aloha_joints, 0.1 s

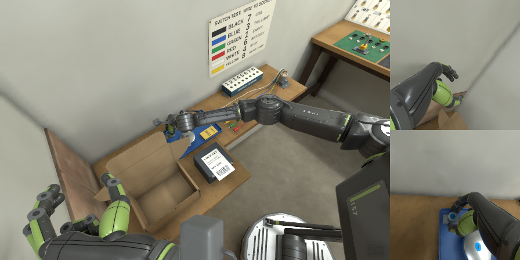R joints 79 23 -83 47 41 -69 104, 722 -292 30, 31 15 -94, 44 -90 0, 35, tips 15 22 124, 24 72 125, 6 72 125, -10 40 66, -21 39 60. L joints 87 31 -37 99 32 -76 105, 604 127 512, 70 -67 -26, -72 -66 -24, 46, tips 15 -16 124, 24 -77 125, 6 -77 125, -10 -40 66, -21 -39 60. Torso joints 382. Base. Camera 417 166 758, 21 -55 -81, -96 -27 -7
[1.515, 0.538, -0.649, 1.723, 0.550, -1.323, 1.832, 0.48, 0.015, -0.016, 0.124, 0.024, -0.077, 0.125, 0.006, -0.077, 0.125, -0.010, -0.040, 0.066, -0.021, -0.039, 0.060, 1.379, 0.399, -1.453, 0.817, 0.721, -1.201, 1.809, 0.37, 0.015, 0.022, 0.124, 0.024, 0.072, 0.125, 0.006, 0.072, 0.125, -0.010, 0.040, 0.066, -0.021, 0.039, 0.060, 0.382, 0.000, 0.000, 0.000]

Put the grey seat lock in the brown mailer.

[1.514, 0.538, -0.649, 1.722, 0.550, -1.322, 1.832, 0.48, 0.015, -0.016, 0.124, 0.024, -0.077, 0.125, 0.006, -0.078, 0.125, -0.010, -0.040, 0.066, -0.021, -0.039, 0.059, 1.369, 0.390, -1.453, 0.801, 0.715, -1.187, 1.812, 0.37, 0.015, 0.022, 0.124, 0.023, 0.072, 0.125, 0.006, 0.072, 0.125, -0.010, 0.040, 0.066, -0.021, 0.039, 0.060, 0.382, 0.000, 0.000, 0.000]
